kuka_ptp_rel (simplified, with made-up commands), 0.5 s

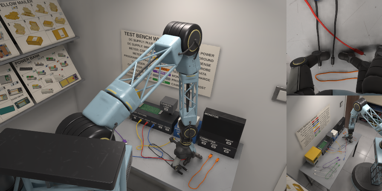R joints 35 60 -5 116 39 6 -35, 474 -340 3, 0 -1 -100, 75 -66 0, 21, tips 0 -23 157, 30 125 157, 0 21 159, -30 125 157. Torso joints 678. Base. Camera -403 -237 975, 85 12 -52, 15 -99 2

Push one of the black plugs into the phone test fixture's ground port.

PTP_REL {A1 0.16, A2 -0.22, A3 -0.06, A4 0.15, A5 -0.12, A6 0.08, A7 -0.08}
GRIP(8.2)
SET_thumb({thumb_x 0.0, thumb_y 6.5, thumb_z -0.6})
SET_middle({middle_x 0.0, middle_y -9.0, middle_z 0.6})
